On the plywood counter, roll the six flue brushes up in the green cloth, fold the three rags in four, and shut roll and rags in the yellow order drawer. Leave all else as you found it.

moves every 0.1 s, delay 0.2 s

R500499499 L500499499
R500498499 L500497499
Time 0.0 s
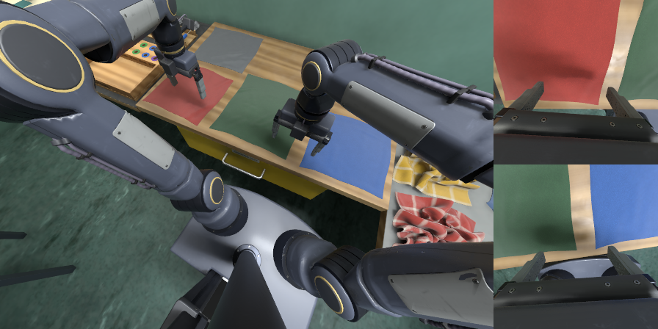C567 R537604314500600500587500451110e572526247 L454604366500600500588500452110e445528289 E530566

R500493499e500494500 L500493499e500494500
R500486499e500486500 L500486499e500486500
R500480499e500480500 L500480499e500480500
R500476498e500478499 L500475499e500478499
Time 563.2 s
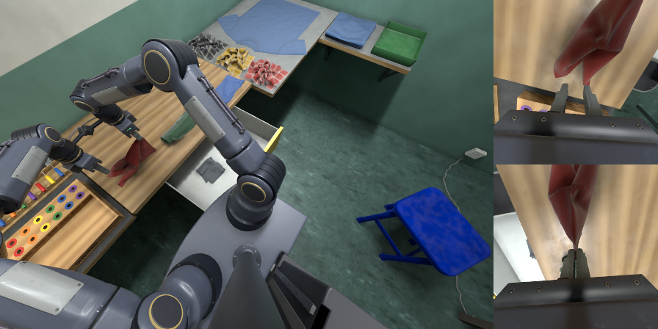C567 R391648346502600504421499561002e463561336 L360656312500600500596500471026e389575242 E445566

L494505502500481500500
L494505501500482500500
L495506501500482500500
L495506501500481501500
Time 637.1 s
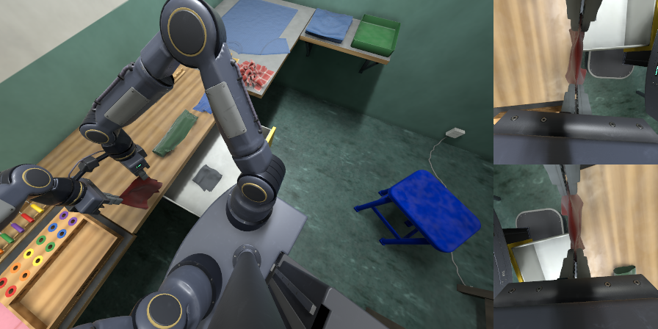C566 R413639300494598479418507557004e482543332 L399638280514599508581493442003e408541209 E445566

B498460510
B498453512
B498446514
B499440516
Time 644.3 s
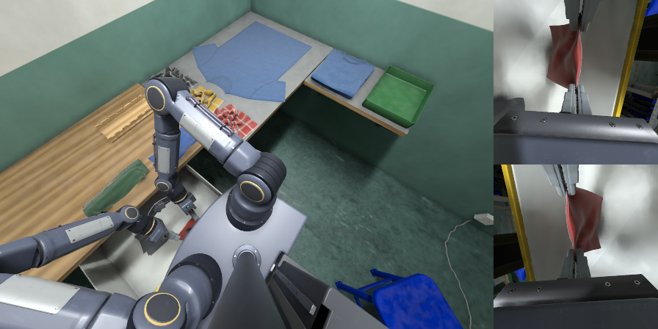C567 R447697272532580450436557551004e450585340 L431696252553581475564443449003e382580231 E445566

R500502501 L500502501
R498505502 L498505502
R496508503 L496508503
R494509505 L494509505
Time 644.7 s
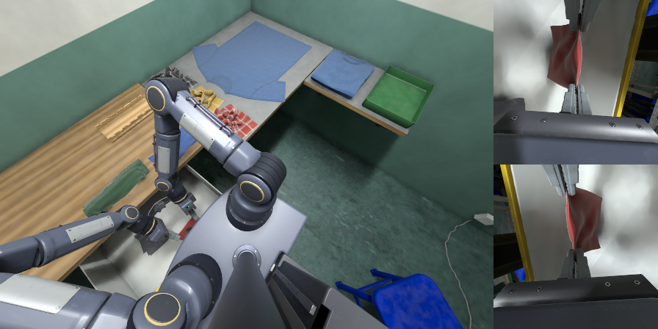C567 R447698272532580450436557551004e450586340 L431697252553581475564442449003e382581232 E445566

R491509508502500502500 L491509508502500502500
R488508511504500504500 L488507510504500505500
R487506511505500506500 L487506511505500506500
R488505510506500507500 L488505511506500507500
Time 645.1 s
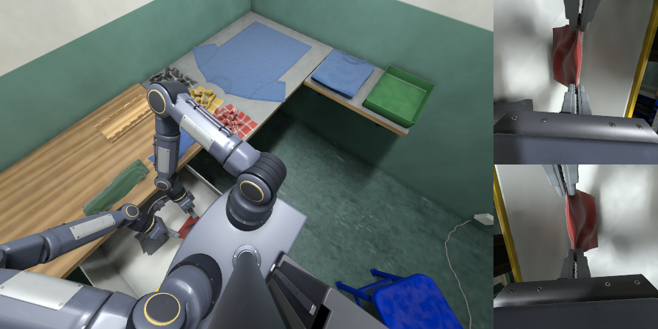C567 R443702275530582452435554553004e449588339 L427700255551583477565446447003e381584233 E445566

R489504509507500508500 L489505510507500508500
R489504509507500509500 L490504509507500509500
R491504508506500508500 L491503508506500508500
R493503507506500507500 L492503506506500507500
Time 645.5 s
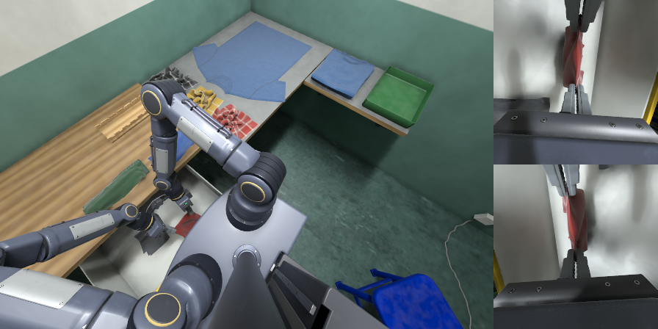C567 R437704280520589459429542557004e448584336 L422703260541590485571458443003e383581234 E445566

R494502505505500506500 L494502505505500506500
R495501504504500505500 L496501504503500505500
L498500502
L500500500501500501500
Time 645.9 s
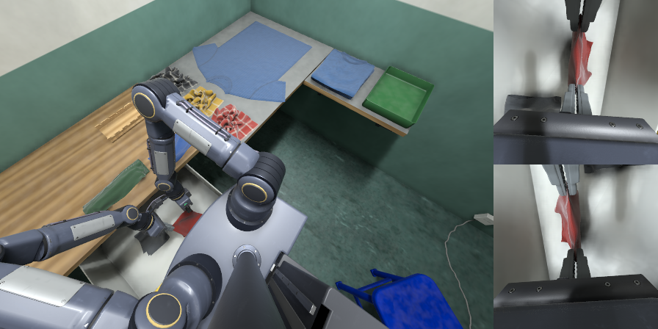C567 R434705282512593466426531560004e446580331 L419704262533594491574468440003e385578237 E445566

hold
hold
hold
hold
